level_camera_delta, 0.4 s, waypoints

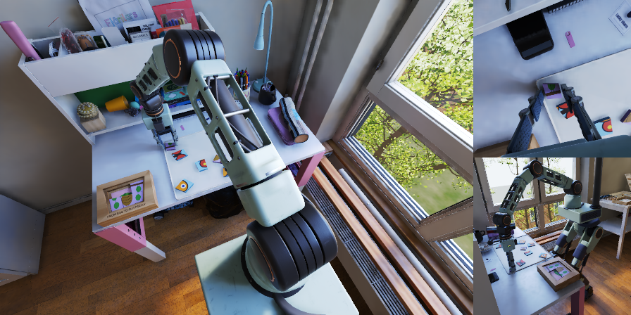R -292 693 563, 0 100 0, 95 0 31, 46. Base. Head -22 55. Camera 729, 0 82 57, 100 0 0

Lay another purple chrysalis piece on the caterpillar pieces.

R501506500500500500500
